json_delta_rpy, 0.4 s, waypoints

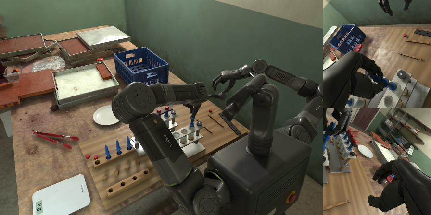R 501 -294 271, 23 25 -94, 63 70 34, 35, tips 15 21 125, 23 72 125, 6 72 125, -10 40 66, -21 39 60. L 438 -66 255, 4 -3 -100, -84 54 -5, 8, tips 15 -36 124, 23 -58 125, 6 -58 125, -10 -42 58, -21 -41 53. Base. Camera -122 467 886, 66 -42 -62, -53 -85 1

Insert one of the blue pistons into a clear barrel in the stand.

{"right": {"position": {"x": 0.0, "y": 0.1, "z": 0.0}, "rotation": {"roll": -0.1, "pitch": 0.0, "yaw": 0.0}, "thumb": {"thumb_x": -0.1, "thumb_y": 0.1, "thumb_z": 0.0}, "index": {"index_x": 0.0, "index_y": 0.2, "index_z": 0.0}, "middle": {"middle_x": 0.5, "middle_y": 0.5, "middle_z": 0.1}, "ring": {"ring_x": 0.0, "ring_y": 0.0, "ring_z": 0.1}, "little": {"little_x": 0.3, "little_y": 0.1, "little_z": -0.3}}, "left": {"position": {"x": -0.9, "y": 1.2, "z": -10.4}, "rotation": {"roll": 0.5, "pitch": -0.1, "yaw": 0.0}, "grip": 0.00, "thumb": {"thumb_x": 1.0, "thumb_y": -10.2, "thumb_z": -2.9}, "index": {"index_x": -1.0, "index_y": 5.2, "index_z": -1.8}, "middle": {"middle_x": -1.0, "middle_y": 4.8, "middle_z": -1.8}, "ring": {"ring_x": -1.0, "ring_y": -1.0, "ring_z": -1.2}, "little": {"little_x": -0.3, "little_y": 0.0, "little_z": -0.5}}, "base": {"forward": -0.4, "left": -0.7, "turn_left": 0.0}}
